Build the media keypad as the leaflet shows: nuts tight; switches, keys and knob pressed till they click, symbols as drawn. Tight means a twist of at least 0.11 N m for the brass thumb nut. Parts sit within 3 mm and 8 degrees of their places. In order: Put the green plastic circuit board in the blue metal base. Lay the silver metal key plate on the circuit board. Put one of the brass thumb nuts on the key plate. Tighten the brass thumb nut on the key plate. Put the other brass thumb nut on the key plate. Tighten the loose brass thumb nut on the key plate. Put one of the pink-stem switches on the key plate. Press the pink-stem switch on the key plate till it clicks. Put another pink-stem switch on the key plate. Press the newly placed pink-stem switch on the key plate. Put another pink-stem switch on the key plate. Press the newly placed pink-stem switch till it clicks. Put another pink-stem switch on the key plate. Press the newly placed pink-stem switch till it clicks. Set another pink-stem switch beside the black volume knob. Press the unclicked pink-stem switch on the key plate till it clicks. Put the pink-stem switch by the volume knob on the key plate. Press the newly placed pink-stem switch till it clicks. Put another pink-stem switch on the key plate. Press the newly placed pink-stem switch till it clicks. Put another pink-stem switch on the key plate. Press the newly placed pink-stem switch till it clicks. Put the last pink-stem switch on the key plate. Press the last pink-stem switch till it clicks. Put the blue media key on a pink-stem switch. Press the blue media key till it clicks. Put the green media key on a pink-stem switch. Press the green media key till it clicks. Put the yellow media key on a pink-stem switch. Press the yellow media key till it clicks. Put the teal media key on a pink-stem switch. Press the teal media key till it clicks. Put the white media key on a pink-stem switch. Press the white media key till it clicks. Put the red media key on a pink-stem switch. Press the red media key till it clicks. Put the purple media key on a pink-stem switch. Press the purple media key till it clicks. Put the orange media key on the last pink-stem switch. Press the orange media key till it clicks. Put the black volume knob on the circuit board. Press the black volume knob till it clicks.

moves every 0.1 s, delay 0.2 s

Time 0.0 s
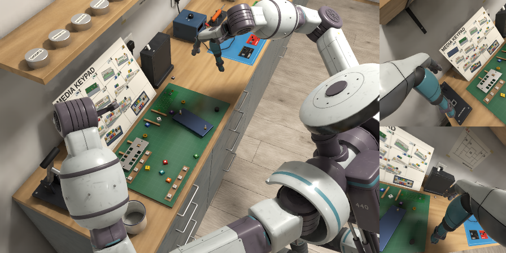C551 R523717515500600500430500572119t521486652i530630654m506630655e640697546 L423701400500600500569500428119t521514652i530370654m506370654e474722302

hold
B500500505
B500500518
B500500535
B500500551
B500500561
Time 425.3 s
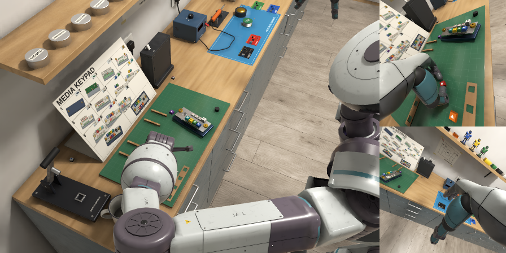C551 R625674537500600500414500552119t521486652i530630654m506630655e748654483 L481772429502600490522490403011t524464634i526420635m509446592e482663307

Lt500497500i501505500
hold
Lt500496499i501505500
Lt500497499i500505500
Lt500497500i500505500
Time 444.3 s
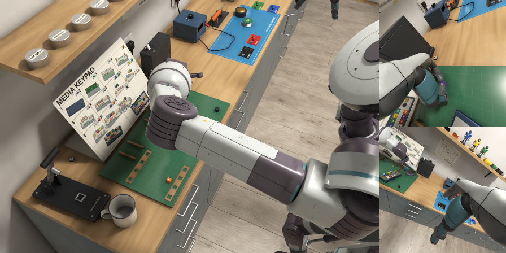C551 R625674537500600500414500552119t521486652i530630654m506630655e748654483 L492767516501600491519491402002t524460634i527428636m509446586e492667389

L517483470499522499500e485502466
L524494459499529499500e482514462
L527501454500533499500e482522460
L527500455500533499500
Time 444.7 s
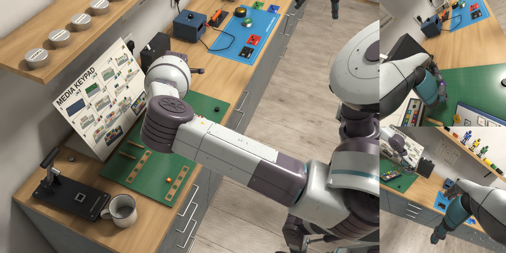C551 R625674537500600500414500552119t521486652i530630654m506630655e748654483 L496756509499600491500491400003t524460634i527428636m509446582e488662381

L527502457499532498500
L525504461498530498500
L517509473498520499500e496517486
L508512487499510499500e499510496
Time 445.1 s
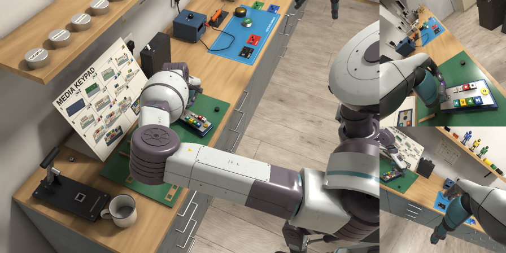C551 R624674537500600500414500551119t521486652i530630654m506630655e748654483 L507756490494600493454491412003t524460634i527428636m509445582e482671364

L503509496
L501505499
hold
hold
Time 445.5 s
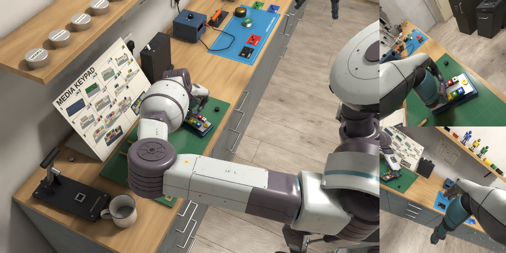C551 R625674537500600500414500552119t521486652i530630654m506630655e748654483 L512759483493600494437491423003t524460634i527428636m509445582e481676360

hold
hold
hold
L501503499500498500500
L501506499500496500500
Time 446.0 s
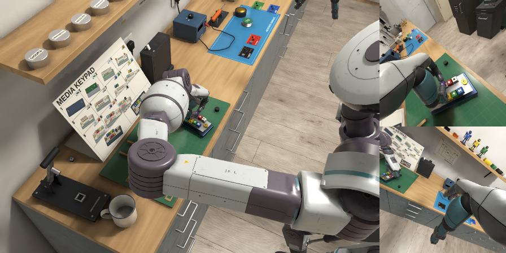C551 R625674537500600500414500552119t521486652i530630654m506630655e748654484 L512760483494600493437491422003t524460634i527428636m509445582e481676360

L500507499500497500500
L500505500
L500503500
hold
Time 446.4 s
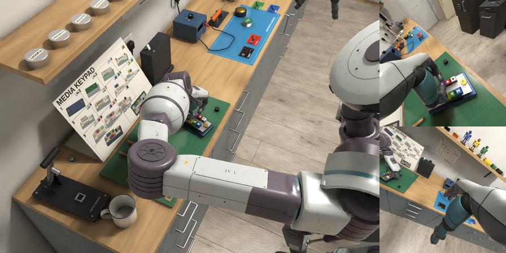C551 R625674537500600500414500552119t521486652i530630654m506630655e748654484 L512762482494600493441491420003t524460634i527428636m509445582e481676360

hold
hold
Lt500498499i500502499
Lt501500500i500501500
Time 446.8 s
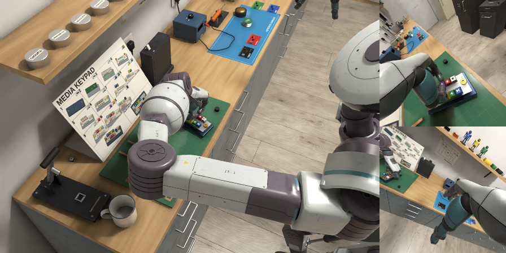C551 R625674537500600500414500552119t521486652i530630654m506630655e748654484 L512762482494600493441491420003t524460634i527428636m509445582e481677360

Lt500501500i500499500
hold
Lt500502500i500498500
Lt500502500i500498500m500500501
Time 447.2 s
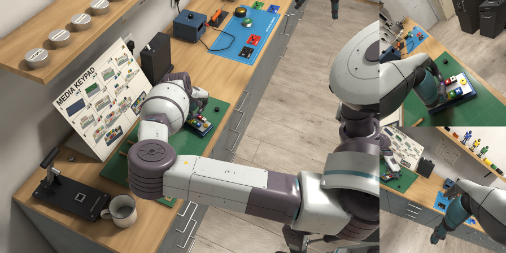C551 R625674537500600500414500552119t521486652i530630654m506630655e748654484 L512762482494600493441491420004t524461634i527428636m509445582e481677360

Lt500505500i499493500m500500505
Li499493499m500500507
Lt500502499i499495499m500500508
Lt500499500m500500506
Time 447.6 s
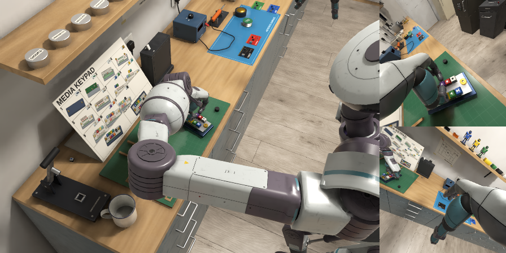C551 R625674537500600500414500552119t521486652i530630654m506630655e748654484 L512762482494600493441491420009t524464634i526423636m509446584e481677360

L501497501m500500504
L503493503501501499500
L505493505502502499500m500500501
L506501507502503498500m500500501
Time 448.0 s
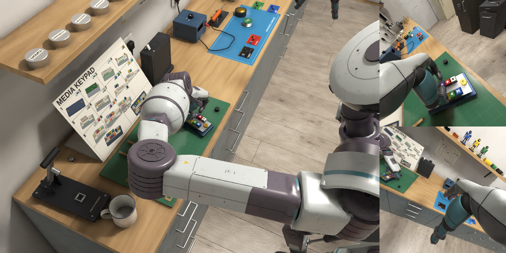C551 R625674537500600500414500552119t521486652i530630654m506630655e748654484 L513761483494600493440491420011t524464633i526420635m509446592e481677360

L506507507502503498500
L503512504e501508505
L500513501
L500516500
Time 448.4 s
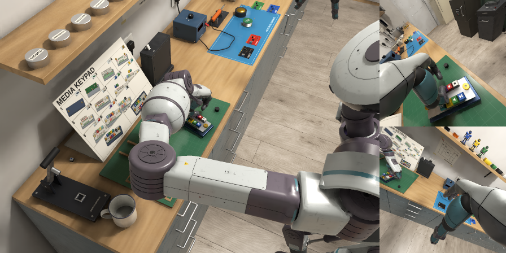C551 R625674537500600500414500551119t521486652i530630654m506630655e748653484 L515761485497600496437495422011t524464633i526420635m509446593e481680361

L500516500
L500515500
Lt500504505
hold
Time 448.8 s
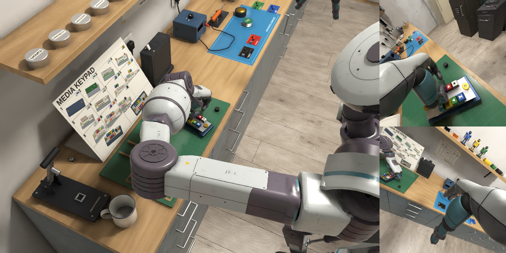C551 R625674536500600500414500552119t521486652i530630654m506630655e748653483 L515763485496600496437494422008t524461629i526420635m509446593e481680362

Lt501505506
Lt501505507
Lt501506508
L499511500t501506508
L499505499t501507509
L499498499t501507509
L498490499t501508508e499495496
